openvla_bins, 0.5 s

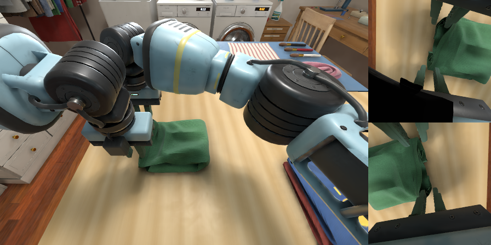R -116 -5 441, 1 74 68, -100 0 1, 18. L -116 70 353, 0 60 80, 100 0 0, 21. Base. Camera 1174, 0 -67 -74

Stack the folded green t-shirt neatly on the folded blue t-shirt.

121 129 129 128 109 143 42 125 124 121 130 120 135 48 128 128 128
